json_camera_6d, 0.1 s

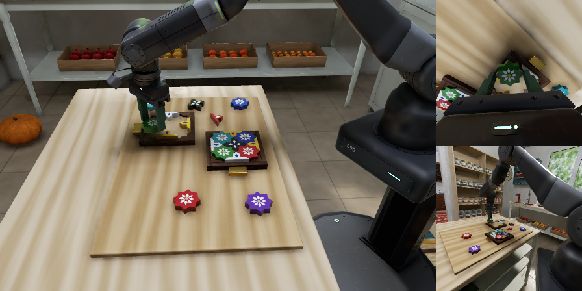R -176 -66 894, -1 80 60, -73 -42 54, 62. Base. Camera 566, 1 -80 -60
{"arm": {"position": [-0.176, -0.066, 0.894], "rotation": [-0.683, 0.435, -0.587, -0.730, -0.417, 0.541], "gripper": 0.062}, "base": [0.000, 0.000, 0.000]}

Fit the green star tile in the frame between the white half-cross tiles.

{"arm": {"position": [-0.177, -0.093, 0.942], "rotation": [-0.670, 0.443, -0.596, -0.742, -0.408, 0.531], "gripper": 0.052}, "base": [0.000, 0.000, 0.000]}
